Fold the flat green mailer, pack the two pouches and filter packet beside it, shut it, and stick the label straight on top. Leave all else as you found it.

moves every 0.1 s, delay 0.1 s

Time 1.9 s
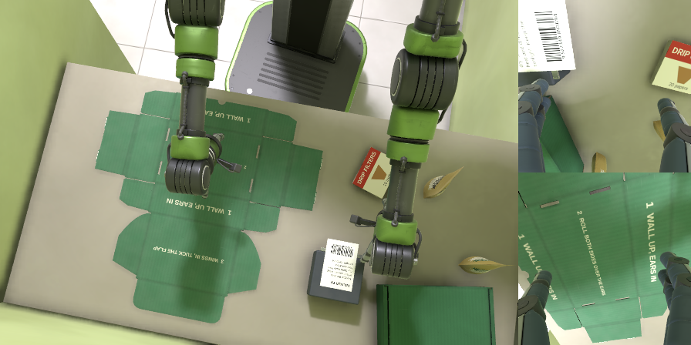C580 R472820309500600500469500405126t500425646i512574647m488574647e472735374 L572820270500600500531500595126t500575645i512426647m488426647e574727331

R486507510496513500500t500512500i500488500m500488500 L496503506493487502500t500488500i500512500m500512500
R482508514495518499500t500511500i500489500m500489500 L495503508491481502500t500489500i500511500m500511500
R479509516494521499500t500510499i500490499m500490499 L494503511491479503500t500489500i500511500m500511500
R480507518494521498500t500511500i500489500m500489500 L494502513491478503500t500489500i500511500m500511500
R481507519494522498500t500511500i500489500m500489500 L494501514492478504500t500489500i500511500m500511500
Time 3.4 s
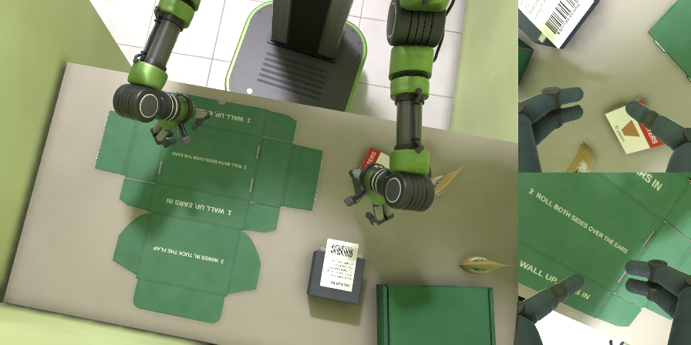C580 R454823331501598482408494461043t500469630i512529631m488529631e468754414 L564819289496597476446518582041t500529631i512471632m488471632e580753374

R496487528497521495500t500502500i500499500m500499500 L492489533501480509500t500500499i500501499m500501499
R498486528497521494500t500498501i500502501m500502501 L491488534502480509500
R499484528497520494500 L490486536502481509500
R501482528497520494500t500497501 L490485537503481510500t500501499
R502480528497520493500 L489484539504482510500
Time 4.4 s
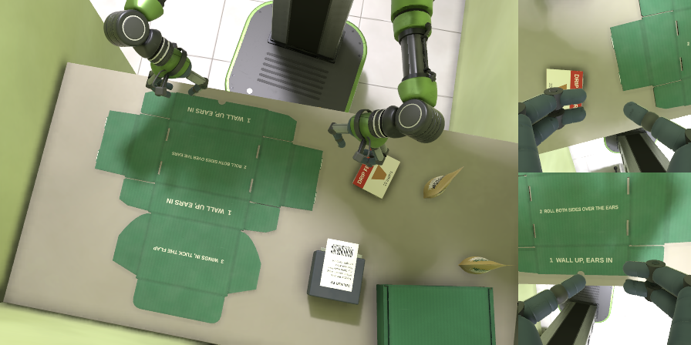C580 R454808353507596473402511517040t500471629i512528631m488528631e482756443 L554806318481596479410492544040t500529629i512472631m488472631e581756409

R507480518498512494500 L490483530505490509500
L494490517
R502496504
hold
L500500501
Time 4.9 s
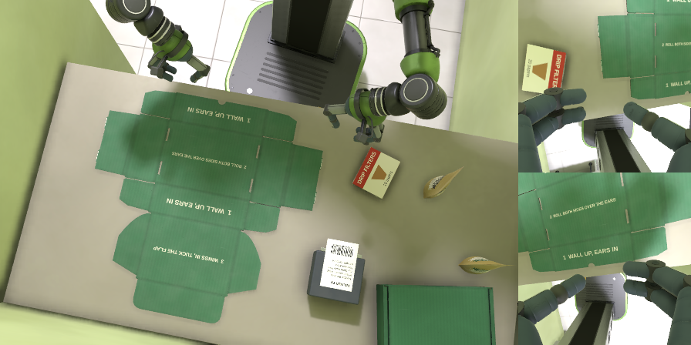C580 R456803357509595470405517527040t500471630i512528631m488528631e486755448 L551802326475595481408483535040t500529629i512472631m488472631e581755416

hold
hold
hold
R501499502 L501500503
hold
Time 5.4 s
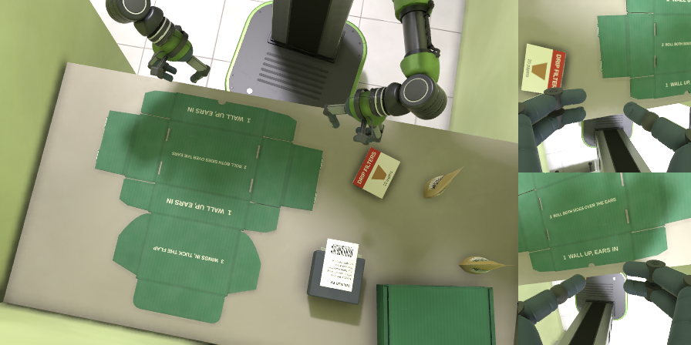C580 R456803358509595470405517526040t500471630i512528631m488528631e486755448 L551802326475595481408483535040t500529629i512472631m488472631e581755416

hold
hold
B500499500
B501492503
L500499501 B502480509
B503466515
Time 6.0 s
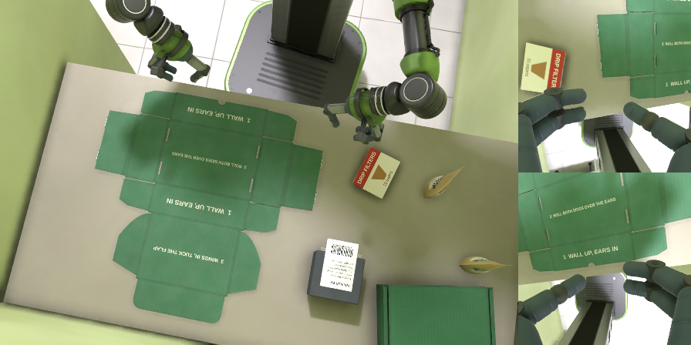C580 R456802357508595470405516526040t500471630i512528631m488528631e483755448 L551803327475595481408483535040t500529629i512472631m488472631e577755418

L495498502500500499500 B504454519
R494501503 B506447522
B506444523
B506445523
B505451521
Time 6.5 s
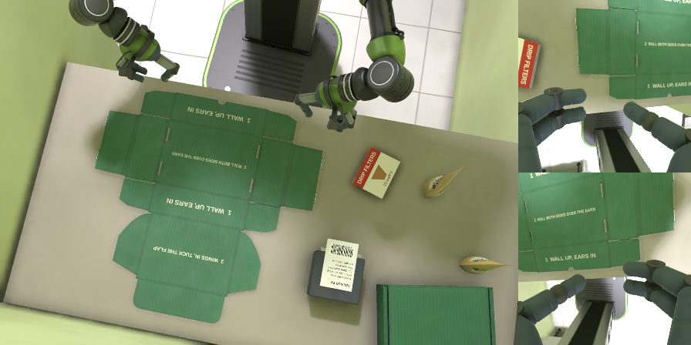C580 R434803357511595471403517518040t500471630i512528631m488528631e454755449 L531802334478595479405484527040t500529629i512472631m488472631e551755427

B504461517
B503474511
B501487505
hold
hold
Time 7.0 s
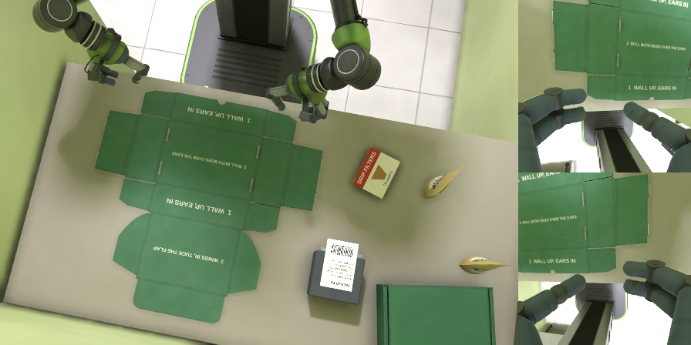C580 R422803356513595472402517514040t500471630i512528631m488528631e441755449 L521802337479595478404484523040t500529629i512472631m488472631e538755430

hold
hold
hold
B500500500
R499502501 L499502501
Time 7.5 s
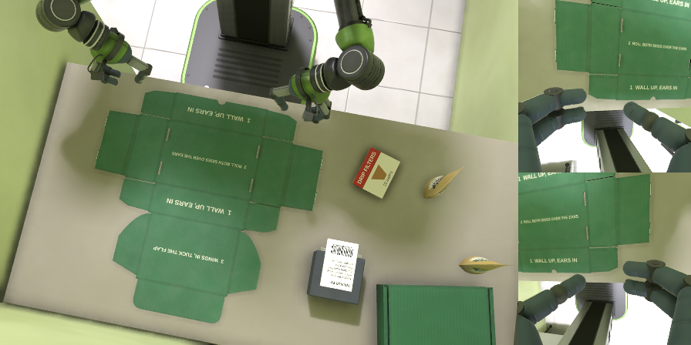C580 R423802356512595472402517514040t500471630i512528631m488528631e441755449 L522802337478595478404483523040t500529629i512472631m488472631e539755430

R501508501e500509500 L501508501e500509500
R502517501e500518500 L502517501e500518500
R501526501e500525500 L501526501e500525500
R500532501e500527500 L500532501e500527500
R500532501e500527500 L499532501e500527500
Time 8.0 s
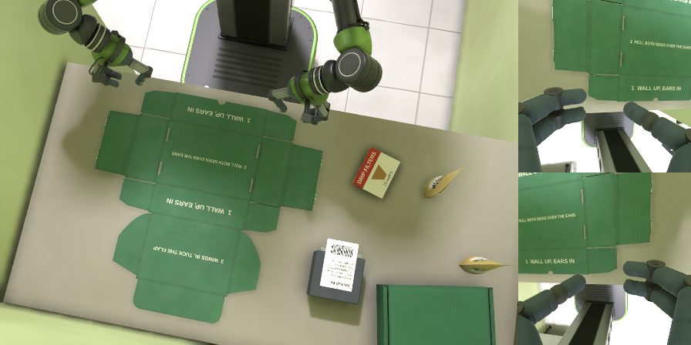C580 R423809356512595472402517514040t500471630i512528631m488528631e441762449 L522808337478595478404483523040t500529629i512472631m488472631e539762430

R500529501e500527500 L500529501e500527500
R500527501e500527500 L500527501e500527500
R500526501e500527500 L501526501e500527500
R500525501e500527500 L500526501e500527500
R500526500e500527500 L500526500e500527500
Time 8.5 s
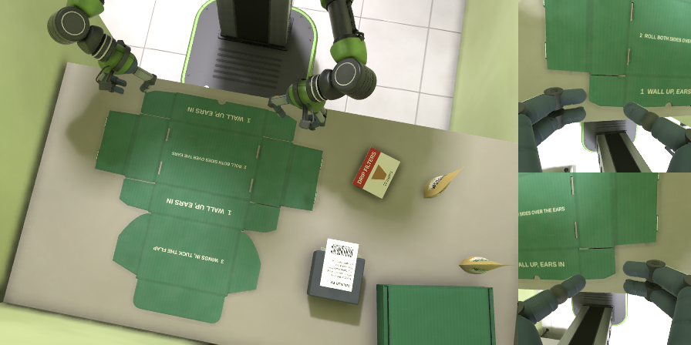C580 R423821356512595472402517514040t500471630i512528631m488528631e442773449 L522821337478595478404483523040t500529629i512472631m488472631e539773431

R500523500e500527500 L500523500e500527500
R500517500e500525500 L500517500e500525500
R500509501
hold
hold
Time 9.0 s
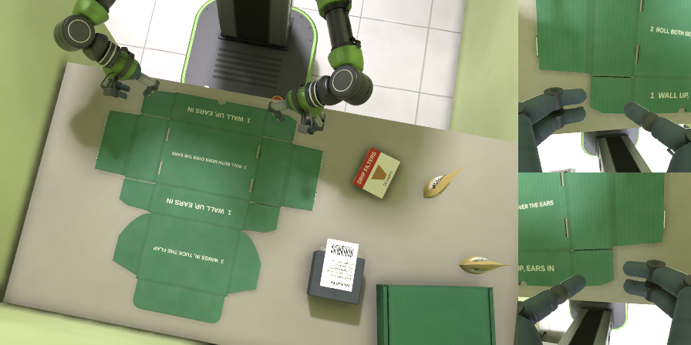C580 R423828356512595472402517514040t500471630i512528631m488528631e441781449 L522828337478595478404483523040t500529629i512472631m488472631e539781430

hold
R504514500504500499500 L499514502504500499500
R508527499507500499500 L497527502507500499500
R511536498510500498500 L496537502509500498500
R510536498509500498500 L497537501509500498500
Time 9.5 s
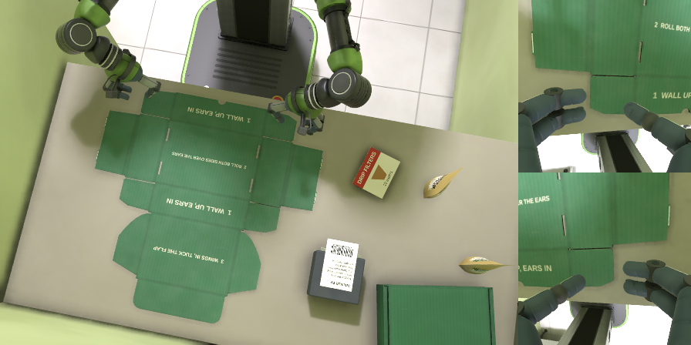C580 R425833356513596476403517515040t500471630i512528631m488528631e440782448 L521833338479596483404483522040t500529629i512472631m488472631e540782428

R507529498507500499500 L498530501
R504521500 L498521502
R502514501 L499514502501500500500
R502511501 L499511502
R501507501 L500507501
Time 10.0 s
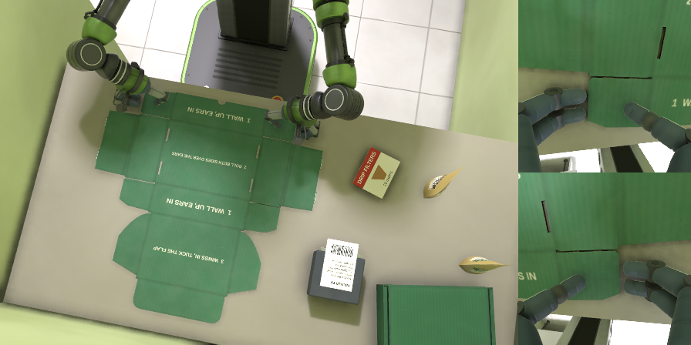C580 R427844356514598484403517516040t500471630i512528631m488528631e438782445 L520844338480597490404483521040t500529629i512472631m488472631e540782425

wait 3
Lm500499501
hold
Rm500501500 Lm500498501
R500501500
hold
hold
Lm500498501
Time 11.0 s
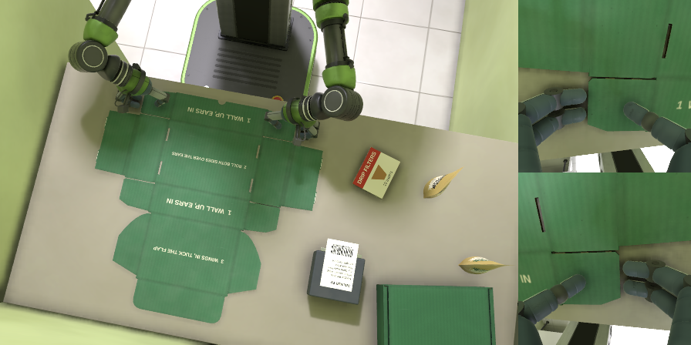C580 R427845355514598484403517516039t500471630i512528631m488527630e438782445 L520845338480597490404483521040t500529629i512472631m488473630e540782425

Rm500502501
Lm500497501
R501500500m500502502 L499501501
R507500499 L494501502m500497502
R512500498 L488501503
R512501498 L489501503
R508500499 L492501502
R505499500 L495499502m500501501
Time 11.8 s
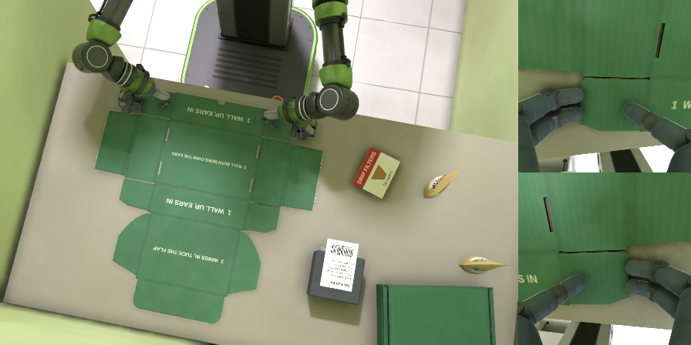C580 R430845355513598484403516516044t500471630i512532631m488532631e438782445 L518844338481598489404483521044t500529629i512468631m488468631e541782426

R504496500i500495499m500496501 L496496501i500505499m500503501
R504491500i500494498m500495500 L497491501i500507498m500505500
R504486500m500493499 L497485501i500508498m500506500
R505480500i500499500m500491498 L495480502i500502499m500508499
R508476499m500489497 L493476503i500499500m500510498
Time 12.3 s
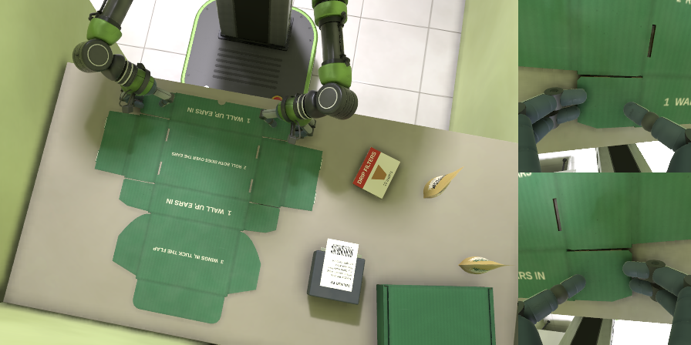C580 R431841355514598484403516516043t500471630i512527630m488535633e438782446 L517841338481598490404483521043t500529629i512474630m488465633e541782426

R511474498i500501501m500488497 L489474504m500512497
R513474498m500487496 L487475504m500513496
R509479499m500485496 L491479503m500515495
R501487501m500484495 L500487501m500516495
R487501504499500497500m500486496 L514501498501500503500m500515495
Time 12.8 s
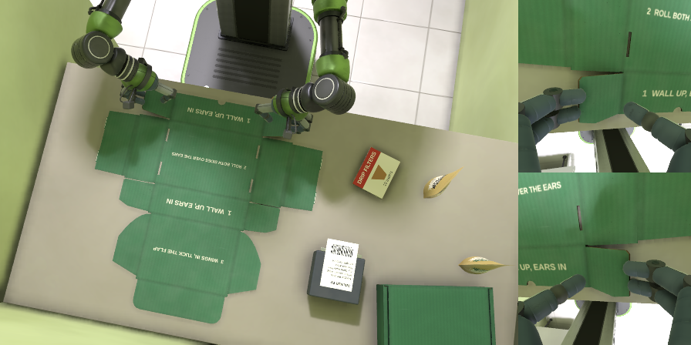C580 R433832354513598484403516516040t500471630i512528631m488528630e437782447 L514832339481598489404483521040t500529629i512472630m488471630e541782427

R476515506499500495500m500489497 L524515496501500504500m500511497
R478530505498500494500m500498500 L522531496501500505500m500503500
R487540504499499494500m500506502 L514540498501500506500m500494502
R495533502499499496500m500508503 L505533500m500492503
R499520502m500507502 Lm500493502
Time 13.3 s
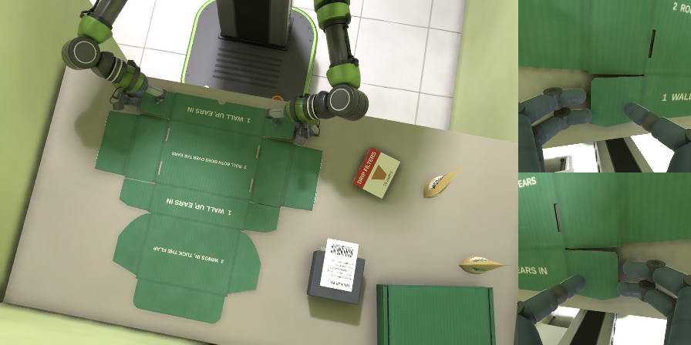C580 R427843355521596483404523515038t500471630i512528631m488524630e438782443 L521843338474596491405476521038t500529629i512472630m488476629e540782424

L500507501m500496501
hold
hold
Rm500501500
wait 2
Rm500501501 L500500499m500499501
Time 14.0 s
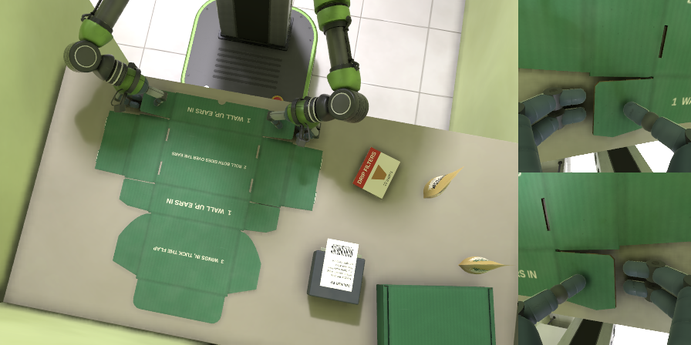C580 R427844355521596482404524515040t500471630i512528631m488527630e438782443 L521844338474596491405476521040t500529629i512472630m488473630e540782423

Rm500502501
Lm500498501
hold
hold
R506500499 L494500502
R513500498 L487500503
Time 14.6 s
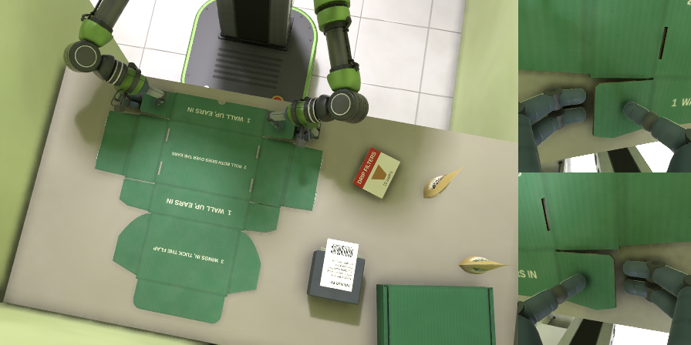C580 R427844355521596482404524515040t500471630i512528631m488528630e438782443 L520844337474596491405476521040t500529629i512472630m488472630e540782423

R518500497 L482500505
R519498497 L481498506
R516489497499500501500 L484489505499500500500
R512478498 L488478504498500499500
R514468498495500501500m500499500 L486468504495500501500m500501500
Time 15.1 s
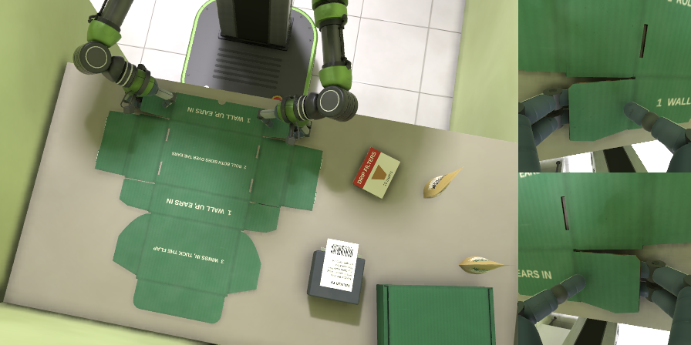C580 R433843354520596482404523514041t500471630i512528631m488529631e438782445 L514843339474596491405477521041t500529629i512472630m488471631e541782425

R521464497491500499500 L480464506493501504500
R530466497488499495500 L471466509491502509500
R537471496486497491500i500499499 L464471511491503514500
R542480495485496487500 L459481512492504518500
R545491493485495485500 L456491513493505520500i500503500
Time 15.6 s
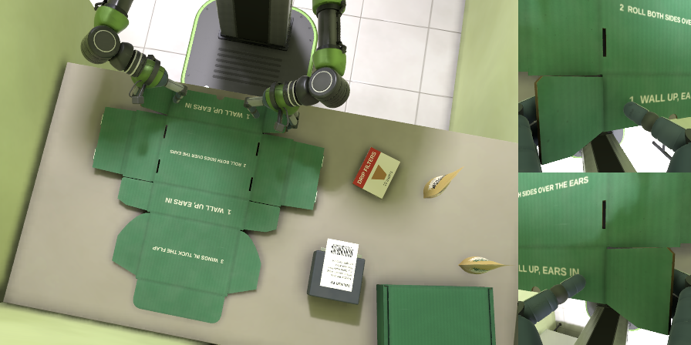C580 R446829352528591468406532508041t500471630i512530631m488528631e439781453 L502829341463591481409468527041t500529629i512470631m488472631e542781433

R544506493488494482500i500497499 L457506512496506521500
R541519494492494482500 L460519511500506520500m500503499
R533529495495495485500m500497499 L468529508502505516500i500501500
R524532496497496489500i500500501 L477532506502503511500i500499500
R514524498m500498499 L487524504501502506500i500499500m500502499
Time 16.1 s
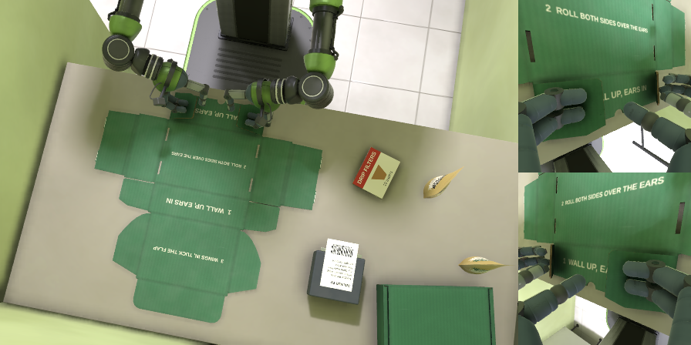C580 R461836350549578462415552497040t500471630i512528630m488528630e437781452 L486836345441578483422448534040t500529629i512473631m488472631e544781432

R505511500499499498500 L495511502500501502500
R495491502501502505500 L505491500499498496500
R486477504503504511500 L515477498498496489500
R475471505505507518500 L525471494497493481500
R466475506508509524500m500501501 L533475491497492474500m500499501
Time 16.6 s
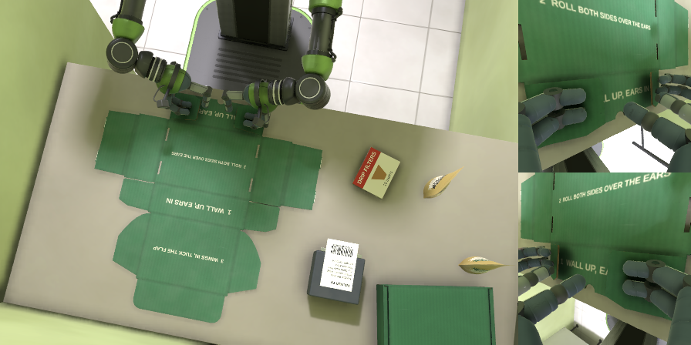C580 R459833350542583462411545500039t500471630i512528631m488527630e437781454 L489833344448583480417455532039t500529629i512472631m488473630e544781434

R459485506511510527500 L539485489499491471500
R456492502512509527500 L540492484501491471500m500499501
R461496480509507519500i500500499 L528496466501493479500
R467497455505504511500 L512498446
R470501438503502504500 L503501432501498495500
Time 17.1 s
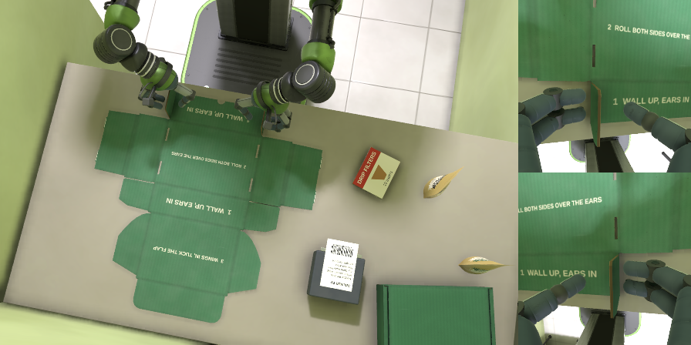C580 R443830346510595470402515514040t500471630i512528631m488527631e436782449 L502830335479595477404485523040t500529629i512472631m488472631e544782428

R469506432503501501500 L501506425502499498500
R465511432504500499500 L505510424504500500500
R461514434505500498500 L509513424505500500500
R459515436505499497500 L511515425506500500500
R459516437506500497500 L512516426506500500500
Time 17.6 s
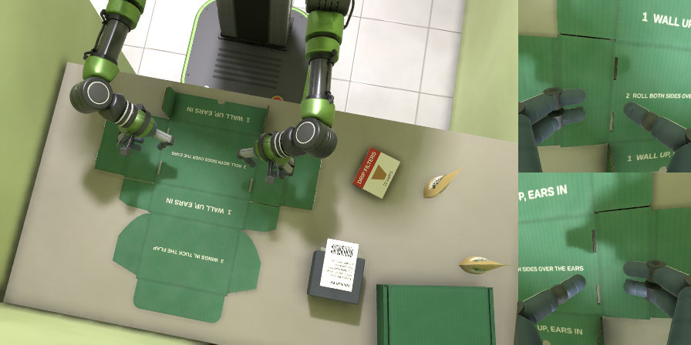C580 R431834321511596476402515515040t500471630i512528630m488527631e430782424 L504834307481596481404485521040t500529629i512472631m488472631e540782403

R459516438506500497500 L512516426506500500500
R461515441506500498500 L512515430506500500500
R471511457 L509511449
R484505477502500499500
hold
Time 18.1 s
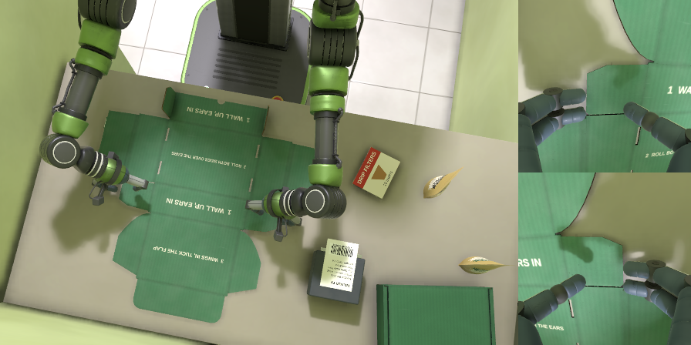C580 R416841296514598484403517516040t500471630i512528630m488527631e418770389 L509841279480598490404483520040t500529629i512472631m488472631e540770366

hold
hold
hold
R500505500 L499505500
R501510501 L499509501
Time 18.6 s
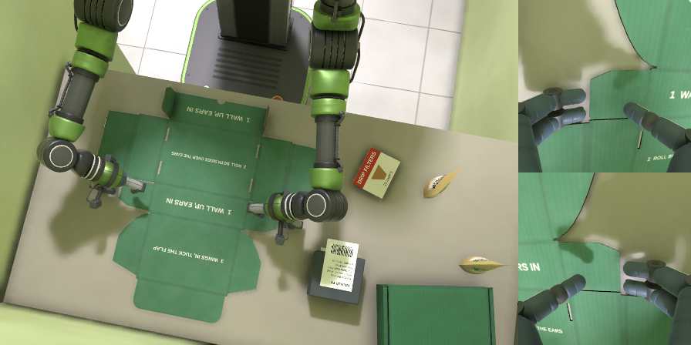C580 R415841296515598484403517516040t500471630i512528630m488527631e417769388 L510841278481598490404483520040t500529629i512472631m488472631e540769365

R501513502 L499512503
R501512502 L500512504
R501508502 L500509503
R501504501 L499505502
R507501500 L493501502
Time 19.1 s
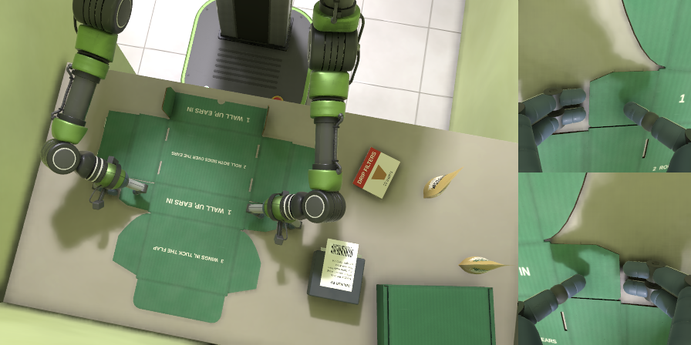C580 R416845296515598484403517516039t500471630i512528630m488527630e417769387 L509845279481598490404483520040t500529629i512472631m488473630e540769364

R513501498 L487501504
R513501498 L487500504m500499501
R509500499m500501501 L492500503
R506498500i500498500m500498501 L494498502
R505495500i500496500 L496496502i500505499m500504500
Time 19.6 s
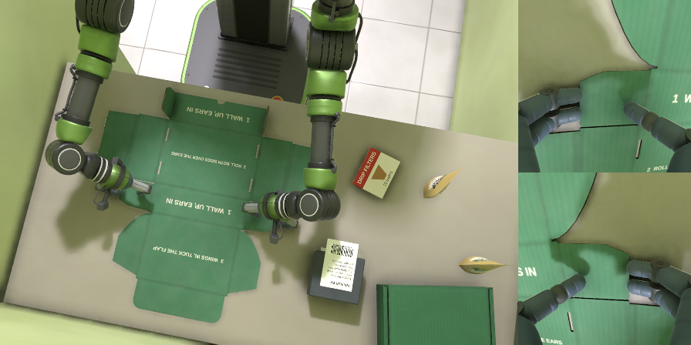C580 R418845296514598484403517516044t500471630i512532631m488532631e418769387 L507845279481598489403484520045t500529629i512468632m488467631e539769365

R504490501i500494499m500494500 L496490502m500506500
R505485501 L496485502i500507498m500507499
R506479501i500499500m500491498 L495479503i500503499m500509498
R509476500m500489497 L492475504i500500499m500510498
R512474499i500501500m500488497 L488473504i500499500m500512497
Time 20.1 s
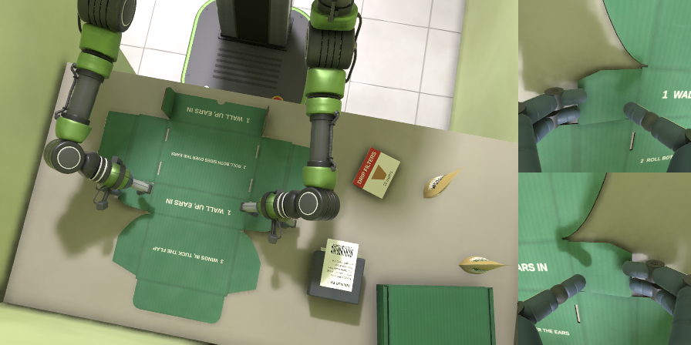C580 R419840296514598483403517516043t500471630i512527631m488535633e419770389 L506840280481598489404483520043t500529629i512473630m488466632e539770366

R514475499m500486496 L486474504m500513497
R510479500m500485496 L491480503m500514496
R502487501m500484495 L499487501m500515496
R487501504500500497500m500486496 L514501499501500503500m500514496
R476515507499499496500m500489497 L524515497501500505500m500511497
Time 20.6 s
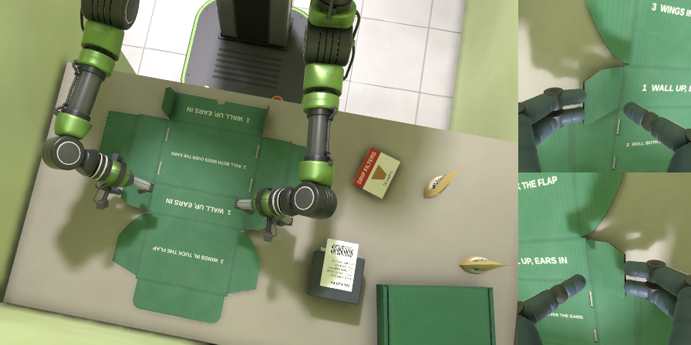C580 R421832295515598484403517516038t500471630i512528631m488523629e420771390 L504832280480598490404483521038t500529629i512473630m488476629e538771368

R478531507499499494500m500496499 L523531497501500506500m500505499
R487540504498499495500m500506502 L514540498501501506500m500495502
R496533502499500496500m500509503 L505532500m500492503
R499519502499500498500 L502518501m500492502
L501506501m500495501
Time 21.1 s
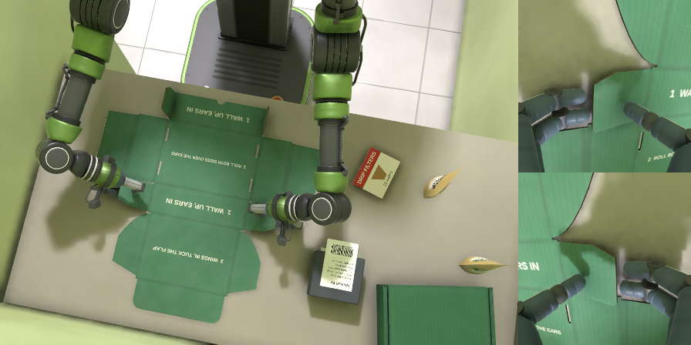C580 R416844296521596483404524515039t500471630i512528631m488526630e415768386 L509844279474596491405476521039t500529629i512473630m488475630e541768363

R500501502
hold
hold
R507499499 L493500502
R513499498m500501501 L486499503
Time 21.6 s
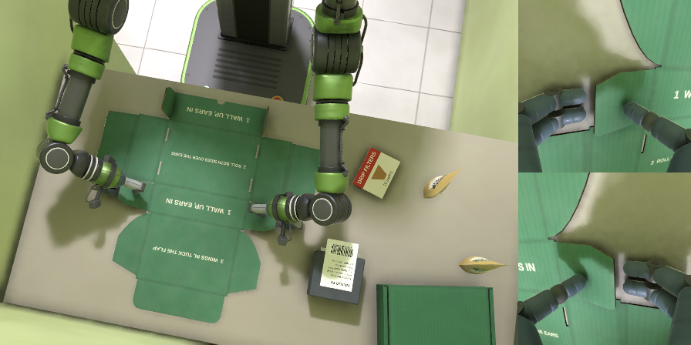C580 R416844296521596482404524514039t500471630i512528631m488527630e415768386 L509844279474596491405476521040t500529629i512473630m488473630e541768363

R518499497 L481499505
R519498497 L480497505
R515489498500500501500m500501500 L484488504499500499500
R512478499499500502500 L488477503498500499500
R514467498495500501500 L486468504496500501500
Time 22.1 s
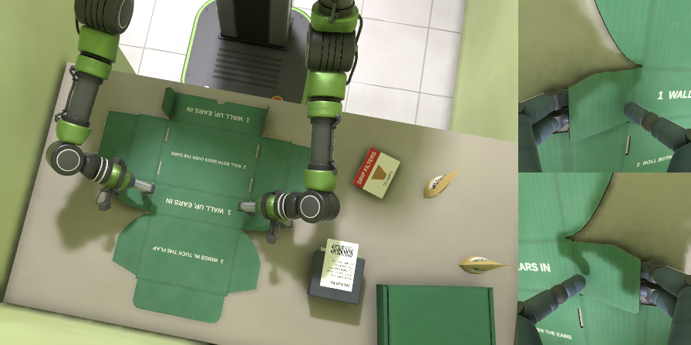C580 R422842295520596482404523514040t500471630i512528631m488528631e419769388 L502842280475596490405477521040t500529629i512472630m488472630e538769365

R521463498492500499500 L480465507493500504500
R530465497488499495500 L472466509491501509500
R538471496486497491500 L464471512490503514500
R543481495485496487500 L458480512491504518500i500501500
R546491494485495485500 L456491513493505520500
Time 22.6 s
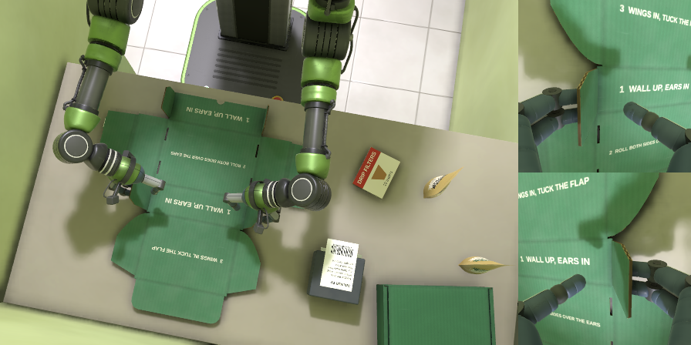C580 R434829293528591469406532508041t500471630i512529631m488529631e423774396 L490829283462591480409468526040t500529629i512471631m488472631e537774374

R544506494488494483500i500498500 L457506512497506521500
R540519494492494482500i500499500m500499500 L461519511500506520500
R532528495495495485500m500498500 L469528509501505516500
R524531496497496489500 L477531506501504511500
R514523499 L486523505m500501500
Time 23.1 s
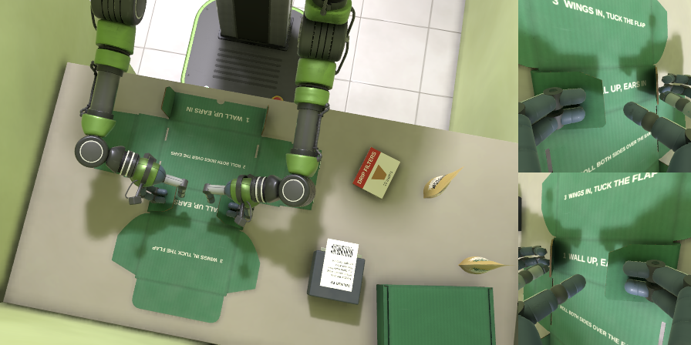C580 R450836291549578462415552497040t500471630i512528631m488528631e424772391 L475836286440578482422448534040t500529629i512472631m488472630e535772371

R506510501499499498500 L495510503500501502500
R496491502501502504500 L505491500499498496500
R487478504502504510500 L514478498498496490500
R477472504505506517500 L523471495498494482500
R469474506507508523500 L531474493498492476500
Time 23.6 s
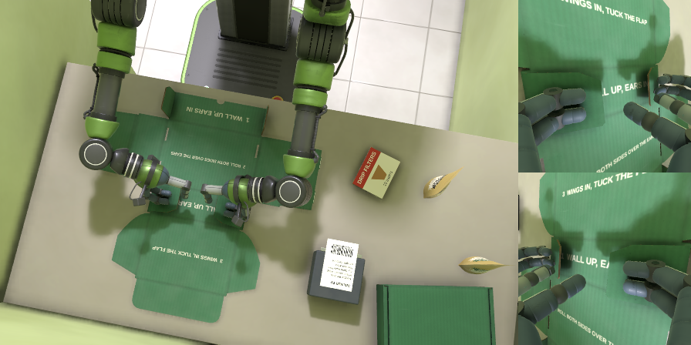C580 R448834291542582462411546500039t500471630i512528631m488527631e425774394 L477834285447582480417454533040t500529629i512472631m488473630e535774374

R462483507510510526500 L537483491499491472500
R459491510512510526500m500501500 L541491492500490472500
R469496525510507520500 L538496511501492478500
R482497542506505513500 L533498532501495486500
R487499555501505507500 L533500546
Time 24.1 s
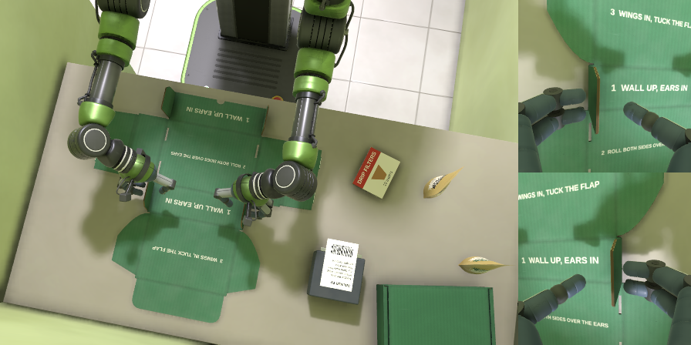C580 R434830298511595471402516514040t500471630i512528631m488528631e427777402 L492830287479595477404484522040t500529629i512472631m488473630e536777382

R483502558496508504500 L538502547501499497500
R469507552492513503500 L549508536503500499500
R454513543489517504500 L558514523506501500500
R443516536488520504500 L565518513507501500500
R438518533487522505500 L568520509508501500500
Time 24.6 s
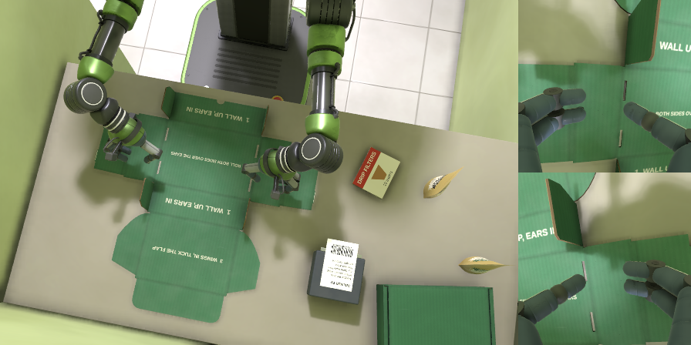C580 R420833317500592460405513530040t500471630i512528631m488528631e430782427 L512834301481596481404485522040t500529629i512472631m488473630e541781394

R437518533486523505500 L569520509507500500500
R440517533487522505500 L566518509507500500500
R457511525490516504500 L548512508505500500500
R475506514 L527506505
hold
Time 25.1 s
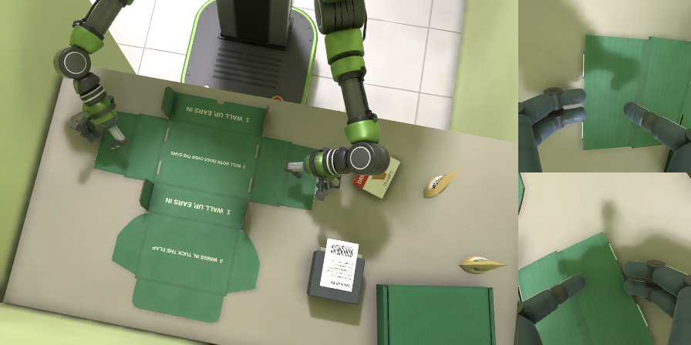C580 R398839327484584448415515550040t500471630i512528631m488528631e436783439 L535840305480597489404482520040t500529629i512472631m488473630e546780391

hold
L500500500
hold
R501502501 L499502501
R501506501 L499506501
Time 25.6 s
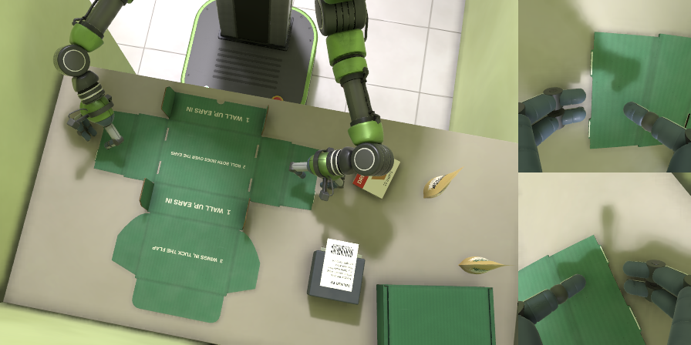C580 R397839327483584448415515551040t500471630i512528631m488528631e436783439 L535841304480597490404482520040t500529629i512472631m488473630e546780391

R501511501 L498510500
R501513501 L497513500
R501512501 L497512500
hold
R504503500 L495503502
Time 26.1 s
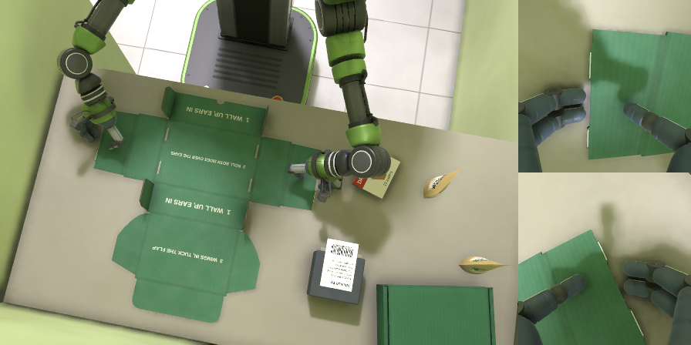C580 R398844327483583448415515551040t500471630i512528631m488528630e435783439 L535845304480597490404483520040t500529629i512472631m488473630e546780390

R511501499 L489501504m500499501
R514501498 L486501504
Rm500500501 L489500503
R506500500 L493499502m500500501
R504498501 L495497502
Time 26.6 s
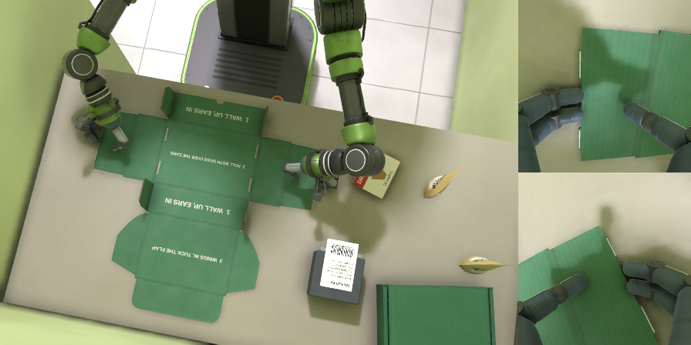C580 R401843327482583448415514551042t500471630i512528631m488532631e436783439 L532845305481598489404483520043t500529629i512469631m488469630e545780391

R503494501m500494500 L496493502i500504499m500503501
R503489501m500493499 L497488502i500505499m500505500
R504483501m500491498 L496482502i500506498m500506500
R506478500m500490497 L494478503i500501500m500508498
R509475499m500489497 L491475503m500509498
